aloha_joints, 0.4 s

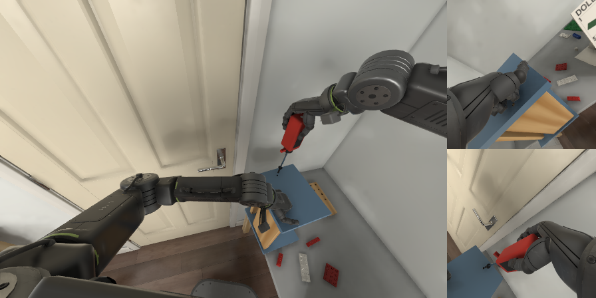R joints 105 56 -89 118 84 -65 28, 492 -143 1309, 4 -3 -100, 79 61 2, 36, tips 15 17 104, 19 66 107, 5 64 107, -11 63 104, -23 56 92. L joints 51 13 -81 110 40 -65 21, 357 -135 1065, 1 -2 -100, -33 94 -2, 0, tips 62 -73 57, 18 -35 54, 4 -55 64, -8 -31 49, -17 -31 46. Torso joints 928. Base. Camera 131 10 1599, 68 8 -73, 12 -99 0
[0.893, 0.228, -1.411, 1.918, 0.706, -1.141, 0.362, 0.00, 0.062, -0.073, 0.057, 0.018, -0.035, 0.054, 0.004, -0.055, 0.064, -0.008, -0.031, 0.049, -0.017, -0.031, 0.046, 1.830, 0.986, -1.556, 2.064, 1.471, -1.126, 0.481, 0.44, 0.015, 0.017, 0.104, 0.019, 0.066, 0.107, 0.005, 0.064, 0.107, -0.011, 0.063, 0.104, -0.023, 0.056, 0.092, 0.928, 0.000, 0.000, 0.000]

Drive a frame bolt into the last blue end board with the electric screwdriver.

[0.892, 0.220, -1.416, 1.896, 0.715, -1.142, 0.356, 0.00, 0.062, -0.073, 0.057, 0.018, -0.035, 0.054, 0.004, -0.059, 0.065, -0.009, -0.031, 0.049, -0.017, -0.031, 0.046, 1.814, 0.987, -1.561, 2.060, 1.457, -1.114, 0.477, 0.26, 0.014, 0.054, 0.088, 0.019, 0.054, 0.106, 0.005, 0.048, 0.102, -0.010, 0.049, 0.101, -0.023, 0.055, 0.092, 0.928, 0.000, 0.000, 0.000]
